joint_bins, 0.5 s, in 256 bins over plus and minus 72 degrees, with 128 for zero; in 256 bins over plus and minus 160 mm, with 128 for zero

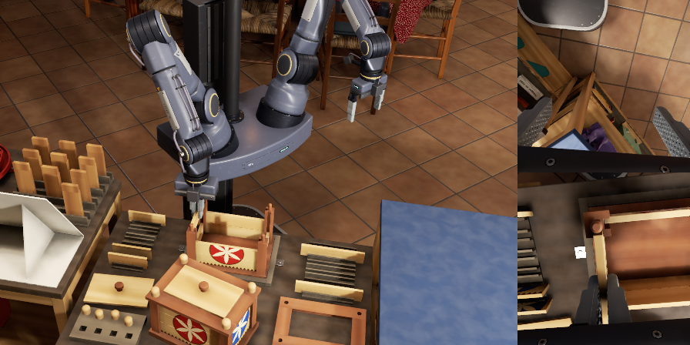R joints 55 11 27 129 -39 37 50, 287 -361 149, 0 1 -100, 75 66 0, 7. L joints -6 1 -1 120 -22 63 16, 332 240 282, 0 0 -100, 0 100 0, 110. Torso joints 477. Base. Camera 1396 -1118 1350, -59 52 -62, 63 77 4

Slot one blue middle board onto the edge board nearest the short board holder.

120 147 113 129 100 113 152 0 128 128 128 128 128 128 128 255 128 128 128 128
